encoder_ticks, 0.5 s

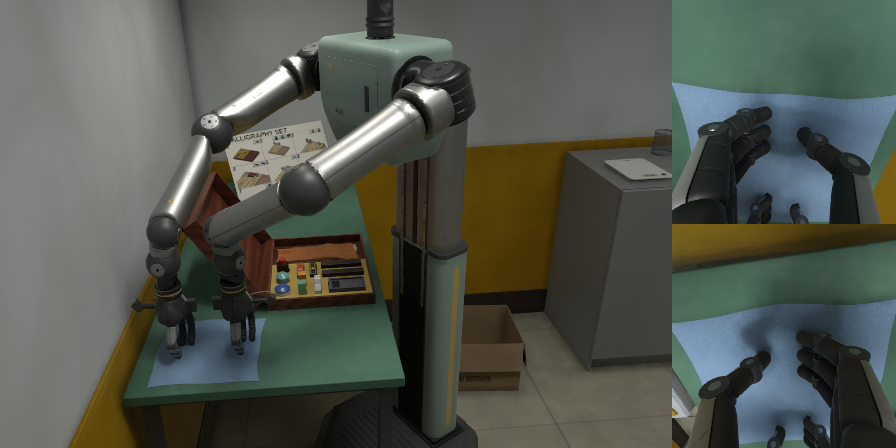R joints 73 2 -124 44 -53 11 -96, 604 -95 18, 0 0 -100, -54 -84 0, 30, tips 0 -25 145, 23 22 146, 0 23 147, -23 22 147. L joints 70 1 -114 68 -60 -10 36, 474 -19 18, -1 0 -100, 54 84 -1, 30, tips 0 24 145, 23 -22 146, 0 -23 147, -23 -22 146. Torso joints 889. Base. Camera 881 1069 858, -49 -76 -42, -83 55 -4
2883,2068,635,2547,1440,2176,953,30,0,-25,145,23,22,146,0,23,147,-23,22,147,2842,2057,751,2820,1362,1938,2459,30,0,24,145,23,-22,146,0,-23,147,-23,-22,146,889,0,0,2048

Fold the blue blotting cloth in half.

2880,2065,633,2542,1441,2178,951,13,0,-16,144,23,15,146,0,14,147,-23,19,146,2840,2059,750,2816,1366,1941,2453,29,0,25,145,23,-14,146,0,-22,146,-23,-15,146,888,0,0,2048
